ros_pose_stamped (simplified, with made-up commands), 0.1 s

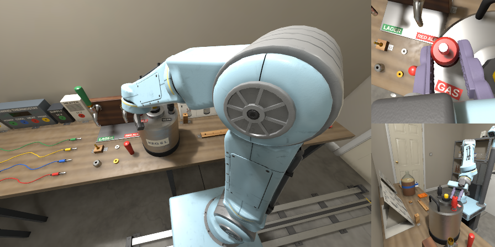R 483 305 291, 71 31 -63, 40 -92 1, 26. Camera 18 170 633, 67 -13 -73, -19 -98 0
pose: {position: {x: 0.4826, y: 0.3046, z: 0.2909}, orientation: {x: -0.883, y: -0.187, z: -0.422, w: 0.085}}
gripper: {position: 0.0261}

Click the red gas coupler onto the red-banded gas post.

pose: {position: {x: 0.4826, y: 0.3046, z: 0.2830}, orientation: {x: -0.884, y: -0.187, z: -0.421, w: 0.084}}
gripper: {position: 0.0002}
